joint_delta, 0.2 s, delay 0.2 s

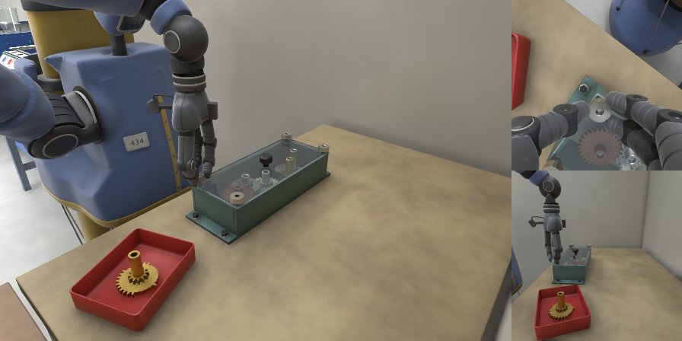R joints 145 34 -108 134 -69 43 69, 480 -104 924, 0 -1 -100, -53 85 -1, 16, tips 0 -19 176, 15 19 178, -15 19 178. Torso joints 353. Base. Camera 1000 -501 1283, -58 65 -48, 74 67 0

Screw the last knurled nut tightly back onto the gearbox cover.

R492501512501489502958485t500512496i500493498m500492497 B500500500
